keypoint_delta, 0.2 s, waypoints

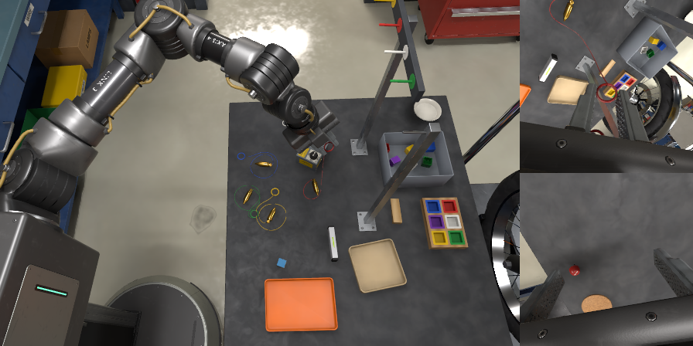R 56 937 -237, 0 100 0, 7 0 100, 110. L 130 792 432, 49 87 0, 78 -44 46, 25. Base. Camera 1099, -3 91 42, 100 4 0

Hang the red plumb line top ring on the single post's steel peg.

R500500500 L481417501513484491558466509 B500500500
